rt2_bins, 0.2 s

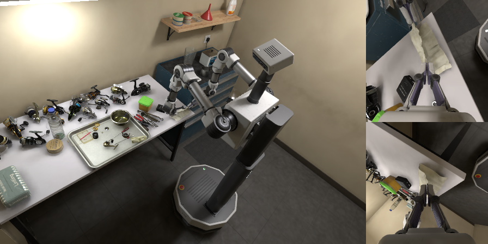R 519 -119 809, 32 57 -76, -82 -24 -52, 2. L 521 42 810, 20 -67 -72, -78 34 -53, 2. Camera -225 1028 1940, 40 -60 -70, -69 -70 21

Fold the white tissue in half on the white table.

0 126 127 126 128 124 130 255 126 128 126 128 124 124 255
